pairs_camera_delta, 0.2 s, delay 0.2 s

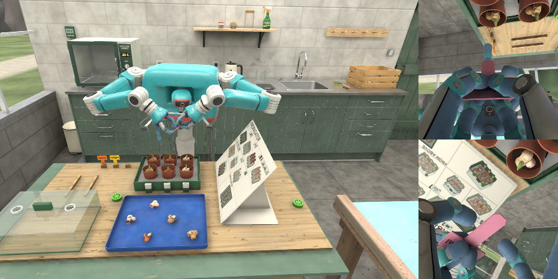R -156 -40 1097, 70 67 24, 13 -45 88, 34, tips 0 -24 111, 95 0 109, 0 24 112, -95 0 109. L -131 -63 1081, -74 55 40, 35 81 -47, 3, tips 0 8 123, 7 0 123, 0 -8 123, -7 0 124. Base. Camera 692, 2 -90 -45

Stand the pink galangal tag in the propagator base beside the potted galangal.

R: position x=-14 y=-13 z=-5 grip=+1 thumb thumb_x=+0 thumb_y=+0 thumb_z=+0 index index_x=+1 index_y=+0 index_z=-1 middle middle_x=+0 middle_y=+0 middle_z=+0 ring ring_x=+0 ring_y=+0 ring_z=+0 | L: grip=-3 thumb thumb_x=+0 thumb_y=-9 thumb_z=-5 index index_x=-14 index_y=+0 index_z=-8 middle middle_x=+0 middle_y=+13 middle_z=-8 ring ring_x=+15 ring_y=+0 ring_z=-9 | base forward=+0 left=+0 turn_left=+0.0
